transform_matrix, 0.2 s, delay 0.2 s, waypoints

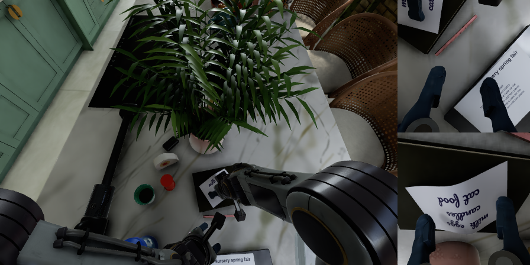R 350 -96 62, 17 9 -98, -50 87 0, 72. L 207 -32 140, 21 -37 -91, -87 -49 0, 42. Base. Camera 226 -5 679, 49 -4 -87, -8 -100 0
right matrix: -0.852 -0.496 0.166 0.350 -0.488 0.868 0.090 -0.096 -0.189 -0.004 -0.982 0.062; gripper: 0.072
left matrix: 0.441 -0.874 0.207 0.207 -0.794 -0.487 -0.365 -0.032 0.420 -0.003 -0.908 0.140; gripper: 0.042
base: 0.000 0.000 0.000

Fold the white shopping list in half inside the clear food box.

right matrix: -0.852 -0.496 0.166 0.352 -0.488 0.868 0.090 -0.096 -0.189 -0.004 -0.982 0.056
left matrix: 0.441 -0.874 0.207 0.207 -0.794 -0.487 -0.365 -0.031 0.420 -0.003 -0.908 0.140
base: 0.001 0.000 0.000
